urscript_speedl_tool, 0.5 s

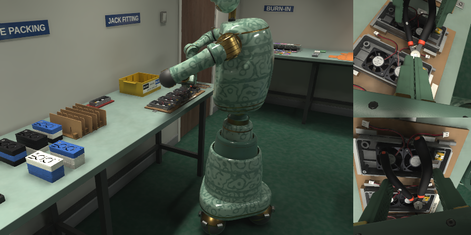R 96 541 1906, 1 98 -19, 99 -4 -15, 56. L 74 539 1820, 19 64 74, 97 0 -25, 0. Base. Camera 607, 0 38 92, 100 0 0

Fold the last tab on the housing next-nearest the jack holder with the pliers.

speedl(in_tool([0.004, 0.009, 0.005, 0.00, 0.00, -0.02]), a=5) # right
rq_move(146) # right
speedl(in_tool([-0.001, 0.013, 0.013, 0.00, 0.00, 0.00]), a=5) # left
rq_move(243) # left
set_base([0.000, 0.000, 0.000])
